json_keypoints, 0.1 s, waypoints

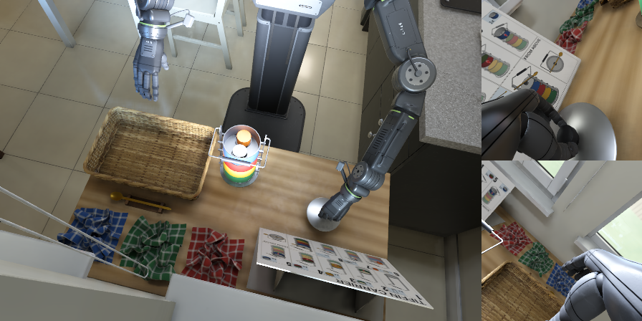R 500 -271 397, 0 0 -100, 100 0 0, 81, tips 13 -10 103, 18 89 104, 3 90 105, -11 90 102, -24 88 86. L 624 263 56, 0 0 -100, -82 57 0, 12, tips 13 -21 104, 13 -55 105, 6 -38 53, -8 -35 48, -18 -34 44. Base. Camera 976 18 1069, -42 -5 -91, -22 97 4
{"right": {"points": [500.0, -271.3, 516.7, 449.5, -271.4, 396.7, 550.1, -271.4, 396.6], "thumb": [12.5, -10.4, 103.3], "index": [17.8, 89.0, 104.3], "middle": [3.3, 89.6, 105.3], "ring": [-10.5, 89.9, 102.2], "little": [-23.7, 87.8, 85.8]}, "left": {"points": [623.8, 262.8, 175.8, 611.0, 272.4, 55.8, 637.6, 253.9, 55.8], "thumb": [12.9, -21.3, 104.2], "index": [12.8, -54.5, 105.3], "middle": [5.5, -37.9, 52.7], "ring": [-7.9, -34.7, 47.6], "little": [-17.7, -33.8, 43.6]}, "base": [0.0, 0.0, 0.000]}

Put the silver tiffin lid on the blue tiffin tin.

{"right": {"points": [500.1, -271.3, 516.6, 449.7, -271.5, 396.6, 550.3, -271.5, 396.6]}, "left": {"points": [607.7, 250.0, 210.2, 599.6, 255.9, 90.2, 616.0, 244.4, 90.2], "thumb": [14.8, -43.6, 96.5], "index": [16.7, -31.9, 96.3], "middle": [5.5, -36.9, 54.2], "ring": [-8.0, -34.9, 47.3], "little": [-17.7, -34.8, 42.6]}, "base": [-0.3, -0.2, 0.000]}
